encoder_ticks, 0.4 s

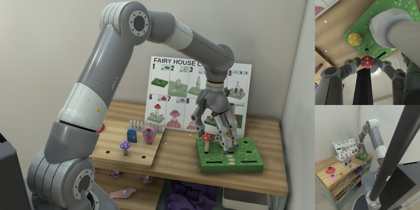R joints -21 39 -21 88 -9 75 61, 634 48 116, -12 -5 -99, 8 -100 4, 32, tips 0 -28 176, 30 95 176, 0 27 178, -30 95 177. Torso joints 771. Camera -173 -591 828, 57 65 -50, 75 -66 0
1814,2488,1805,3045,1950,2896,2746,32,0,-28,176,30,95,176,0,27,178,-30,95,177,771

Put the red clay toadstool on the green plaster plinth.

1815,2498,1807,3047,1957,2883,2750,17,0,-17,173,30,95,176,0,9,173,-30,95,177,771
